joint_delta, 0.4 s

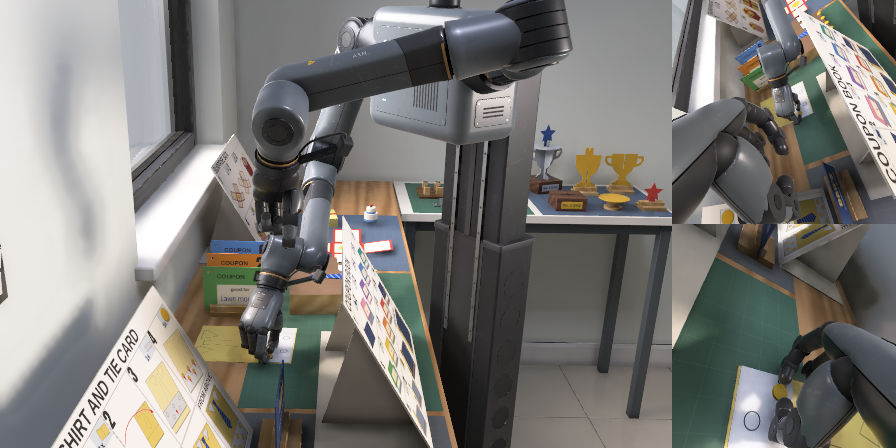R joints 5 23 -56 86 -3 -36 34, 443 -37 1, 0 0 -100, 86 52 0, 5, tips 17 29 107, 25 58 108, 6 44 65, -13 42 58. L joints 85 69 -90 99 124 -67 -76, 540 205 333, 8 19 -98, 37 91 21, 10, tips 17 -28 107, 26 -65 109, 6 -44 74, -13 -40 67. Torso joints 829. Base. Camera 1070 1074 717, -55 -77 -32, -82 58 1

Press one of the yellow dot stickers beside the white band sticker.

R498517496533518466493507t501497500i501508501m500500508r500498507 L500500500501500500501501t501500500i500500500m500500500r500500500 B500500500
